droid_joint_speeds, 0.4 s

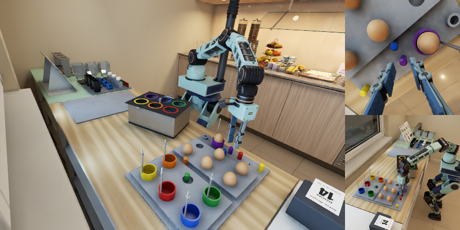R joints -70 62 -28 54 26 69 70, 383 563 75, 1 1 -100, -40 -92 -1, 33. Torso joints 294. Base. Camera 1002 846 491, -60 -66 -45, -76 65 7

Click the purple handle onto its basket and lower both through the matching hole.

[0.01, 0.04, 0.02, 0.03, 0.01, -0.06, -0.01, 0.79, 0.000, 0.000, 0.000, 0.000]
